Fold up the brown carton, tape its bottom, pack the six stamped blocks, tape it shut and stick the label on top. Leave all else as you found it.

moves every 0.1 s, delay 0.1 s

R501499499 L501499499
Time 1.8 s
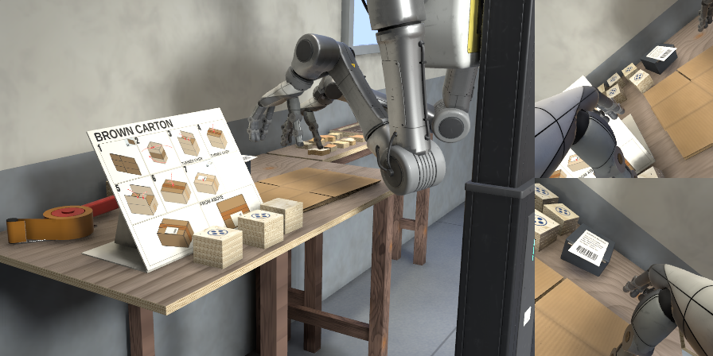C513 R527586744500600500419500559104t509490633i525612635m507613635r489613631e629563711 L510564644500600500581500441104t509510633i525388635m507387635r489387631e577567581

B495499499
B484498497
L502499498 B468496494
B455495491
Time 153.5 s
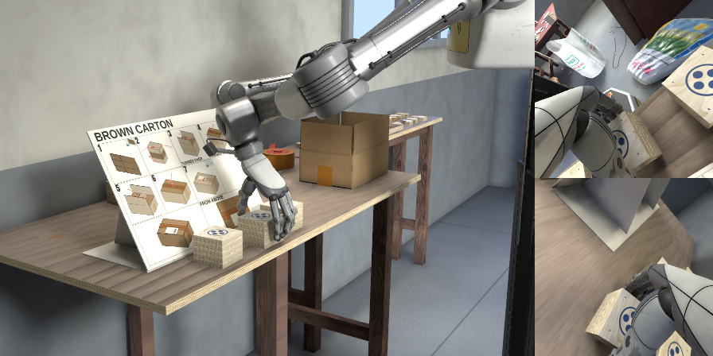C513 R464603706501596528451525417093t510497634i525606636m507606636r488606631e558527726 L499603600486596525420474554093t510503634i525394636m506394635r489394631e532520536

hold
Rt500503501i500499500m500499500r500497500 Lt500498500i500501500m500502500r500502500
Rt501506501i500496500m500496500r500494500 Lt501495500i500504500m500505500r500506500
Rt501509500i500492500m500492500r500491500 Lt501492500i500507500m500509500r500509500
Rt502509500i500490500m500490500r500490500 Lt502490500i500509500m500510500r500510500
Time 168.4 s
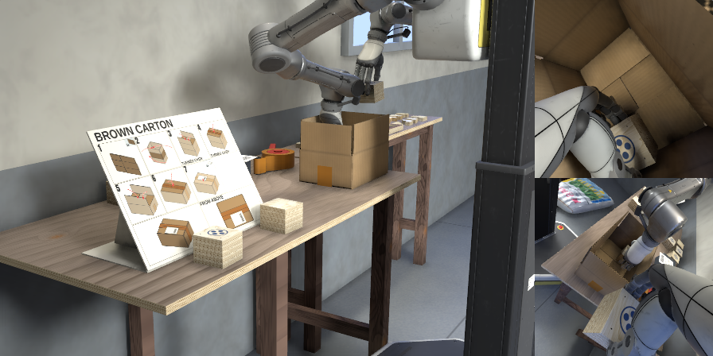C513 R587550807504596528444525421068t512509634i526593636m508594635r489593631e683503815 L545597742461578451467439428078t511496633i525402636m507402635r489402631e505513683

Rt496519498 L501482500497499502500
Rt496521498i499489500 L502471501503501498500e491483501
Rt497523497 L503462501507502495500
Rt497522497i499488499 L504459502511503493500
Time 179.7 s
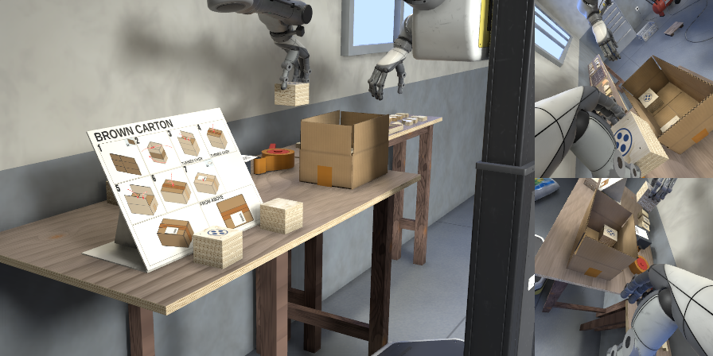C513 R605557818506599516414513451077t511504634i525598636m506597636r488598631e704514799 L523541737490599506442499418067t512491634i525407636m507407636r489407631e482477630

L546507525501499500500t500484499m499505499
L546507526501499500500t500484499
L546506526501498500500t500484499
L543506525t500484499e514521545
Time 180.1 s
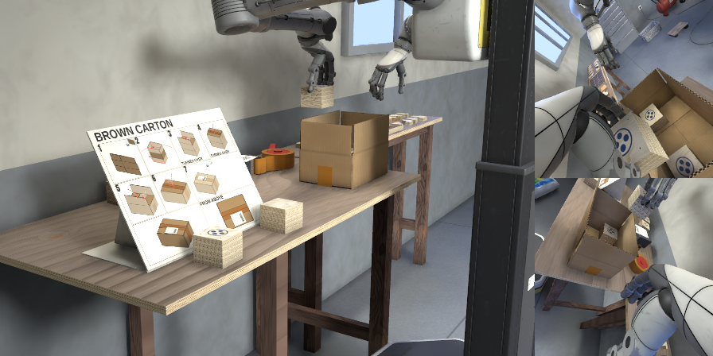C513 R605557819506598517414513451077t511504634i525598636m506597636r488598631e705514799 L543545749490599506444499417067t512491634i525407636m506407635r489407631e485489649

L535505519500499500500t500484499r500503500
L524503513t500484499
L512500505t500484499
L504499500501500500500t500484499
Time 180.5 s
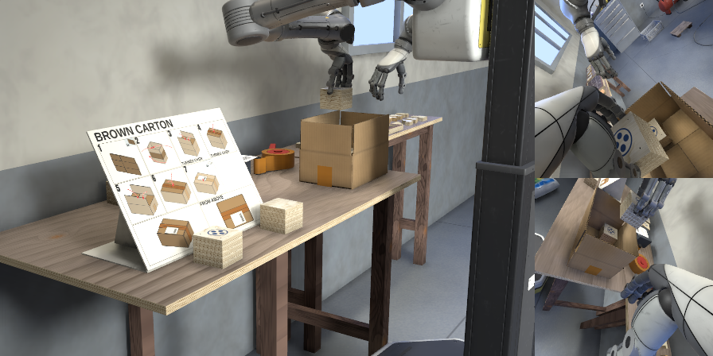C513 R606557819506598517414513451077t511504634i525598636m506597636r488598631e705514799 L556547757490599505446499416067t512491634i525407636m506407635r489407631e490496665

Lt500484499
R501499498500501500500 Lt500484499
R501499499 Lt500484499
Lt500484499
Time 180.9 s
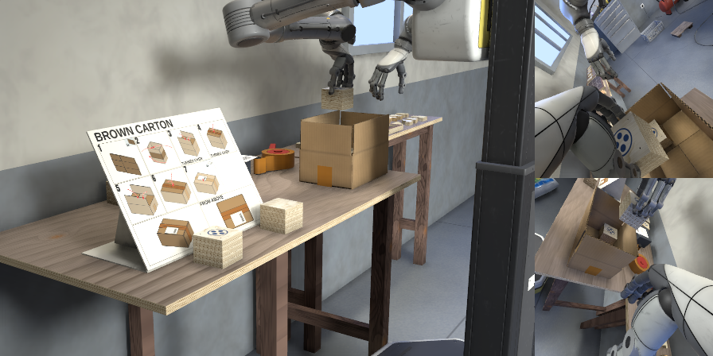C513 R606557819506598517414514452077t511504634i525598636m506597636r488598631e705514799 L556547757490599506446499416067t512491634i525407636m506407635r489407631e490497666

Lt500484499
Lt500484499
R499498497 L499499497t500484499
L498499496t500484499
L499499497t500484499
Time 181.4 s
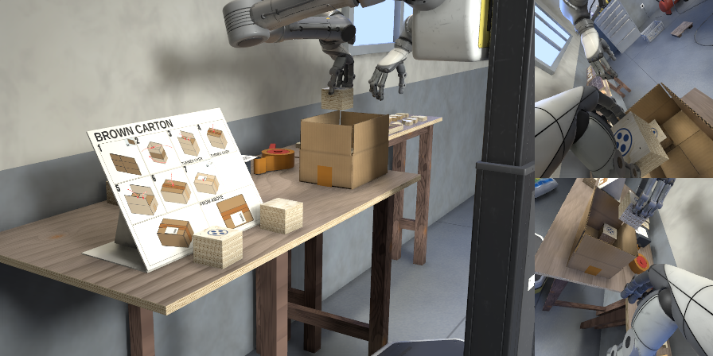C513 R605557819506598517413513452077t511504634i525598636m506597636r488598631e705514799 L556547757490599506446499416067t512491634i525407636m506407635r489407631e490497666

R500499498 Lt500484499m500505500
Lt500484499
Lt500484499r499503500
L500502499t500484499m500505499
L500510500t500484499i499508500
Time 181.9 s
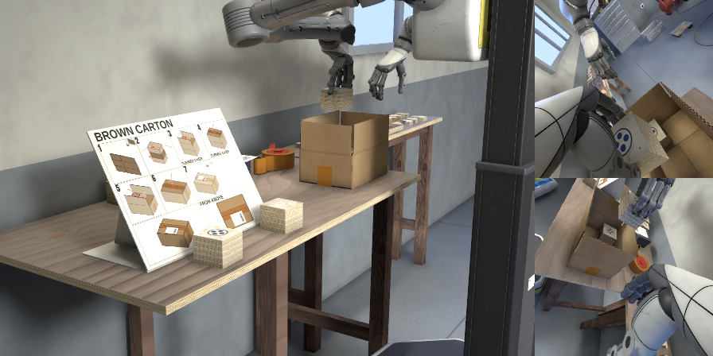C513 R605557818506598517413513452077t511504634i525598636m506597636r488598631e705514799 L556547757490599506446499416067t512491634i525407636m507407636r489407631e490497665

L500521500500499500500t500484499r500503500
L500534501t500484499
L498543501t500483499i499509500
L498547500t500483499
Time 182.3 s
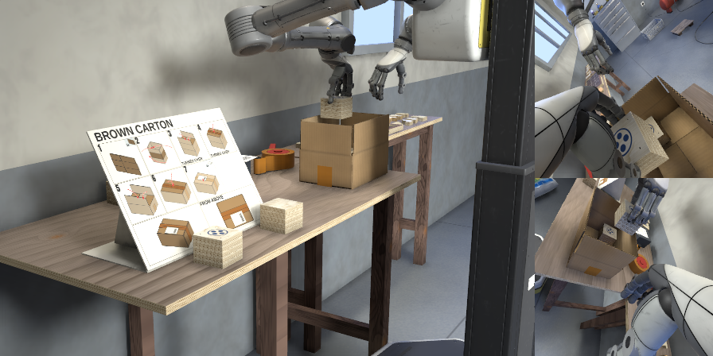C513 R605557818506598517413513452077t511504634i525598636m506597635r488598631e705514799 L555556758490599505446499416067t512491634i524407636m507407635r488407631e492503665

L497547500t500483499
L498547500t500483498
L499547499t500482498
L500546499t500482498
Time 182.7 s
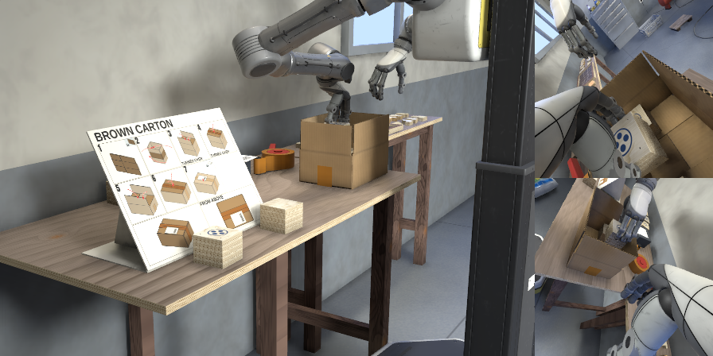C513 R605557818506598517413513452077t511504634i525598636m506597636r488598631e705514799 L554576759490599505446499416067t512491634i524407636m507407635r488407631e498516662

L500540499t500483499
L500531498t500484499
L500521498t500485499
L500512499t500485499
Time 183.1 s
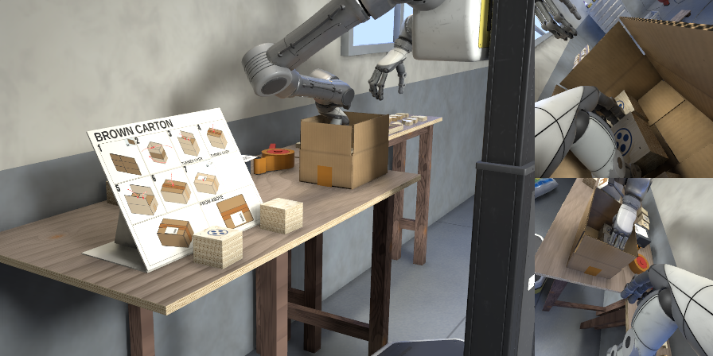C513 R605557818506598517413513452077t511504634i525598636m506597636r488598631e705514799 L554594759490599505446499416067t512491634i524407636m507407635r488407631e503526660

L500506498t500485499i500508499
L501504498t500484499i500507500m500503500
Lt500484499
Lt500484499m501502500
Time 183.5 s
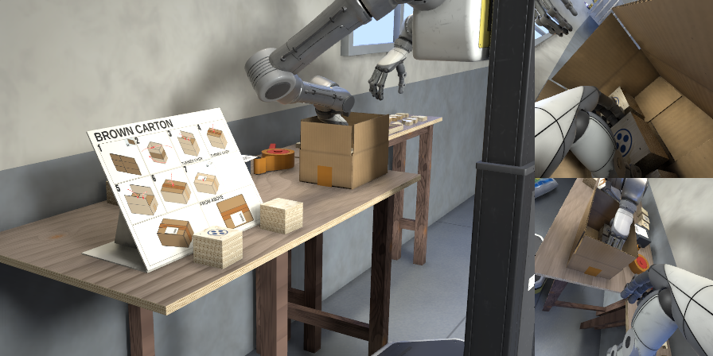C513 R605556818506598517413514452077t511504634i525598636m506597636r488598631e705514799 L554597759490599507446500416067t512492634i524408635m506408635r488408631e505528659

L501502500499500501500t500484499
Lt500484499
L501502499t500484499
R501498499 Lt500487499i500505499r500502500
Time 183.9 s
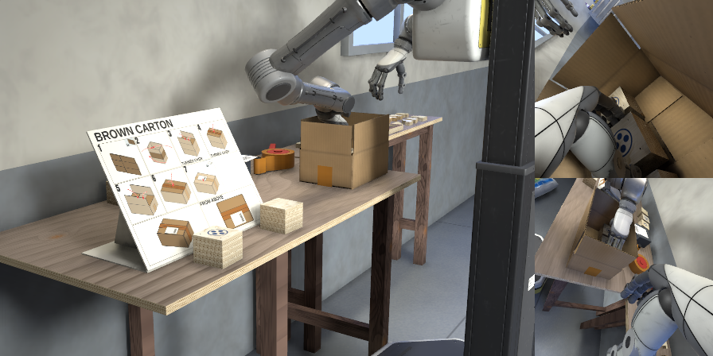C513 R605557818506598517413513452077t511504634i525598636m506597636r488598631e705514799 L554597759490599508447501415067t512492634i525408636m507408635r488408631e505528659

R500493499 Lt500495500i500502500m500501500r500501500
R500485499e497496504 Lt500501500i500499500m500499500r500499500
R500475499e496491507
R500468498e498486509 Li500499500m500498500r500498500
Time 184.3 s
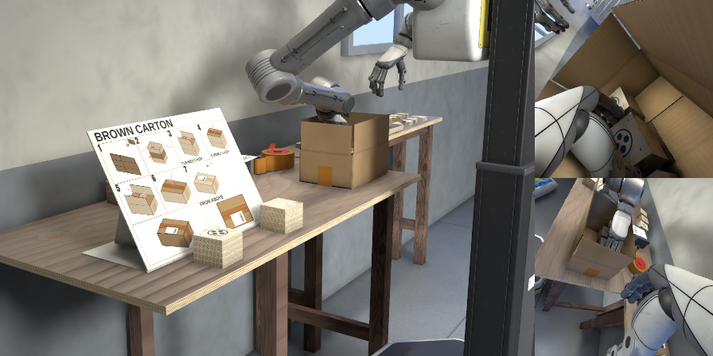C513 R605553818506598517413514452077t511504634i525598636m506597636r488598631e705513799 L554597759490599508447501416069t511493634i525407636m506409634r488408631e505528659

R500471498e498486509 Lt500501500i500498500m500497500
R500478499 L500501498t500502500i500497500m500495500r500497500
R500488499 L500493498i500499500m501494501e495491506
R500495499 L500481499t500503500i500499500m501494501
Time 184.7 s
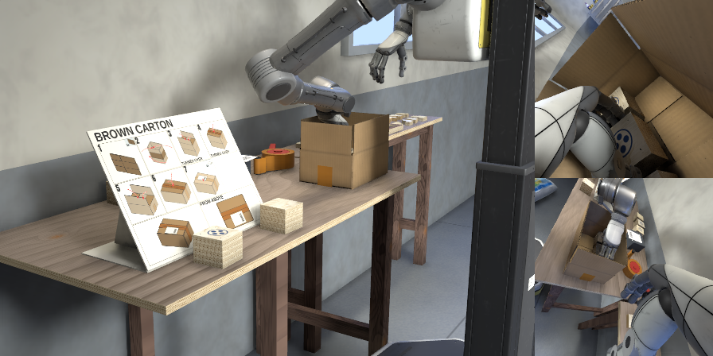C513 R605542818506598517413514452077t511504634i525598636m506597636r488598631e705508802 L554597759490599507446501416070t511493634i525406636m506408634r488405631e505528659

L501465499t499504500m501496501
L502453497t500501500m500499500r500499500
L502447497t500499500i500499500m499501500
R501499498 L502446497
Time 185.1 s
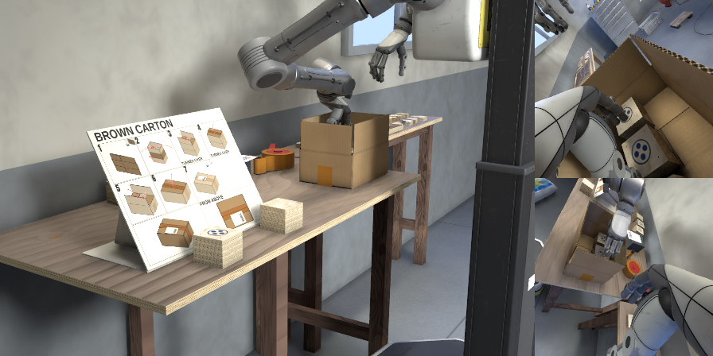C513 R605542818506598517413513452077t511504634i525598636m506597636r488598631e704507803 L555582759489599507447500416076t511496634i525405636m507403635r488404631e500521660

L503446498
L502447498t500499500
L502450498e487465510
L502455497e489466509
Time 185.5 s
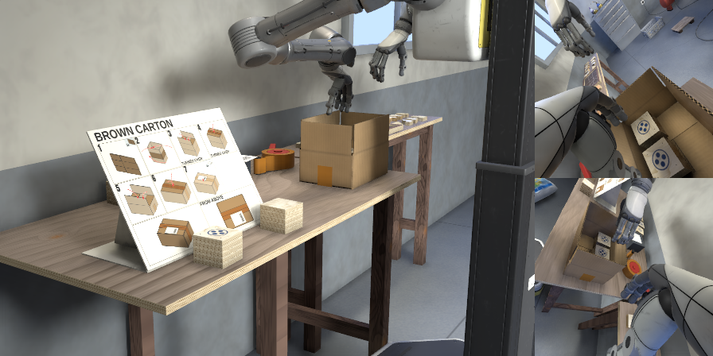C513 R605542818506598517413513452077t511504634i525598636m506597636r488598631e705507803 L555559758489599507446500416075t511495634i525404636m506404635r488403631e494509663

L501459498
L501462498
L500469499
L500478499
